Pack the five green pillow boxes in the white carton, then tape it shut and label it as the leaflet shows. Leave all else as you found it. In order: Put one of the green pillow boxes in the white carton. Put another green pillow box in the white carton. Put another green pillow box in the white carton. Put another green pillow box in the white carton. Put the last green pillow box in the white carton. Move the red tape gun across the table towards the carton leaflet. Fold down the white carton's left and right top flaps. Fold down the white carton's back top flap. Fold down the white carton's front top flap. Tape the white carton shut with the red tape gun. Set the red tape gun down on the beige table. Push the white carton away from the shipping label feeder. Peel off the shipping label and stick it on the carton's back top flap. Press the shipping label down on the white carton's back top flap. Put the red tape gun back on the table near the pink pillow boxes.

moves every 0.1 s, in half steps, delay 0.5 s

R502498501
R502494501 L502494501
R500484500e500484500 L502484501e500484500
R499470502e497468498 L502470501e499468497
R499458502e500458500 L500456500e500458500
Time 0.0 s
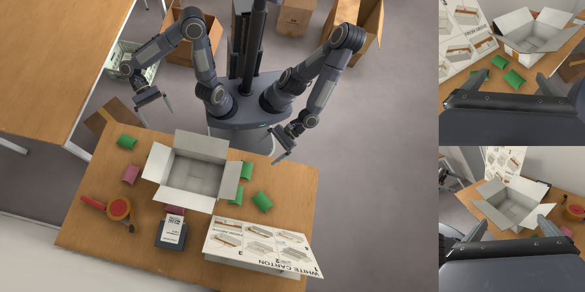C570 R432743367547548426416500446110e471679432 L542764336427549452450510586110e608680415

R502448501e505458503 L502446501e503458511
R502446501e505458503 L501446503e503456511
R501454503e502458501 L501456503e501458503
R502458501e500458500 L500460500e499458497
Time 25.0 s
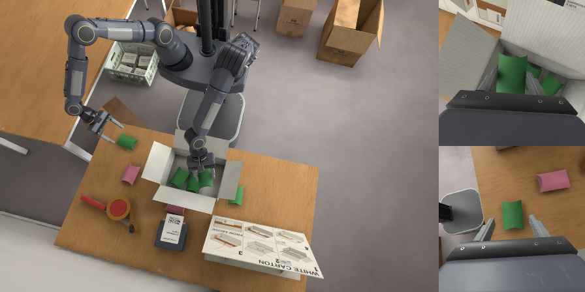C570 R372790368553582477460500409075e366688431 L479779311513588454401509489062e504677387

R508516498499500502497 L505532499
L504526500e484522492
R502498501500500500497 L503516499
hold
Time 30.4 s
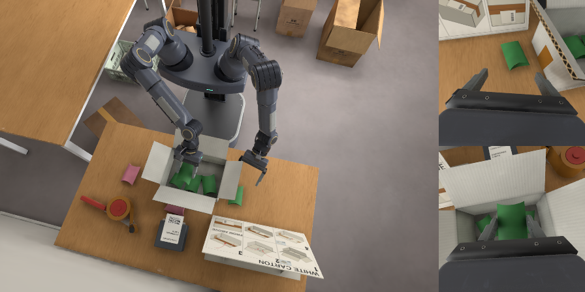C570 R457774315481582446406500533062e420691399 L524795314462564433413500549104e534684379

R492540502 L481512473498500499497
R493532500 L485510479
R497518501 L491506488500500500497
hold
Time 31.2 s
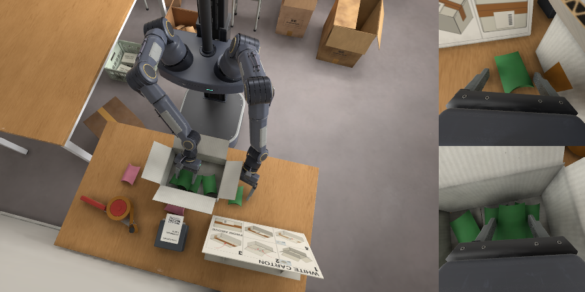C570 R453797314480582446406500534070e422703394 L514804299462565434413500549095e529696373

L498498503500500500497
hold
L499496502500500500497
hold
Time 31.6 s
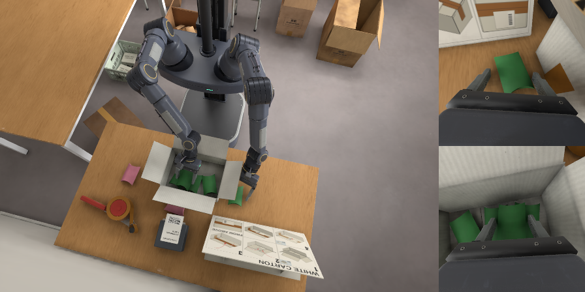C570 R453797315480582446406500534070e422703394 L514804298462564434413500549089e529696372

L499498502500500500497
L499498502
L499498502500500500497
hold
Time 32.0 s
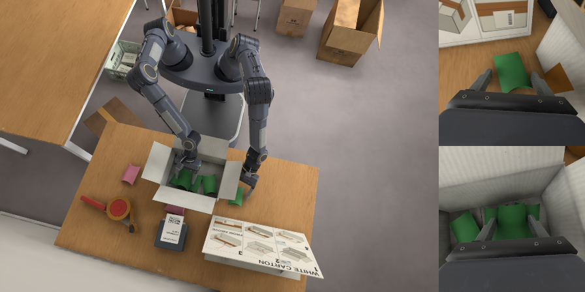C570 R453797315480582446406500534070e422703394 L514804299462565434413500549083e529696373

L499498502498500499497
hold
L498498503500500500497
hold
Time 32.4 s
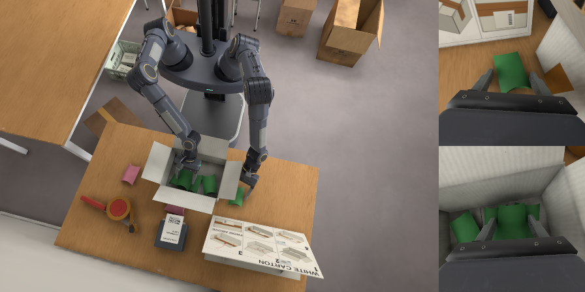C570 R453797315480582446406500534070e422703394 L514804299462565434413500549077e529696373

L499496502500500500497
hold
L499498502500500500497
hold
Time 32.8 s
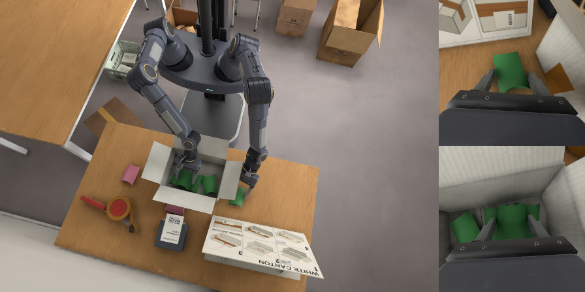C570 R453797315480582446406500534070e422703394 L514804299462564433413500549071e529696373

L499498502500500500497
hold
L499498502500500500497
R498500503 L500496504
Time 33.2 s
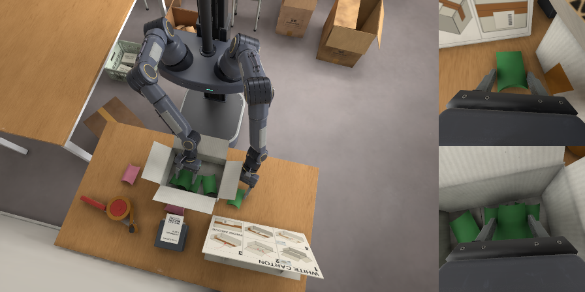C570 R453797315480582446406500534070e422703394 L514804299462565434413500549065e529696373

R502480504 L509488520
R506452506 L522476541e505472515
R509422508 L533464562
R508406510 L539456572
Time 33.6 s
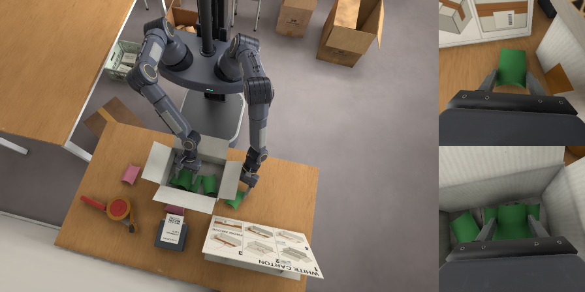C570 R453797315480582446406500534070e422703394 L514804299462565434413500549062e529696373

R495398516498498499500 L544444566
R480400525497496501500 L548432552
R455414536497492501500 L549424531
R440428546496490500500 L549416515
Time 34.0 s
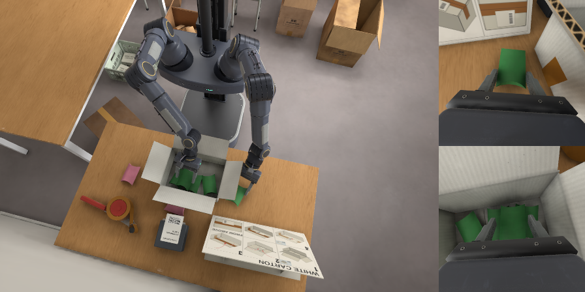C570 R454789315480582446406500534070e421698396 L518800306462565434413500549062e531690376

R425442551495490501500 L543412510500500500500
R420450555495488501500 L537406508e511446560
R416462559495486501500 L507402504e495446562
R413474560494486499500 L474400501
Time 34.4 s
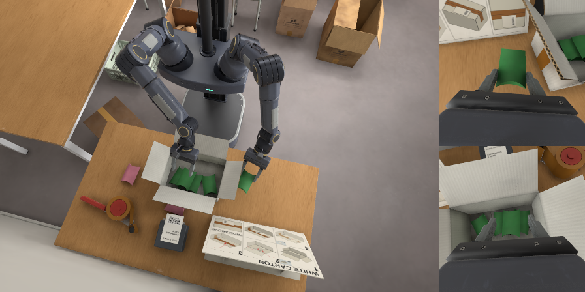C570 R450768320482581444405500531070e413684404 L529786317462564434413500549062e538677386

R409486562494488499500 L453398500
R412494562495488501500 L446402500500498500500
R411498563495486501500 L433412499503496499500
R415498561495486501500 L421430499505494499500
